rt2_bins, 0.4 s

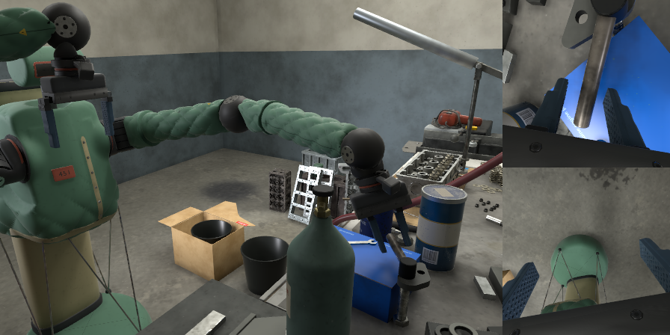R 610 -205 1159, 0 0 -100, 0 -100 0, 110. L 1162 128 927, 41 -4 -91, -79 -51 -34, 40. Camera 1338 -601 1329, -57 76 -31, 80 59 -2

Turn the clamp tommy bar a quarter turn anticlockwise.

0 127 128 129 128 128 128 0 129 126 124 129 128 128 162
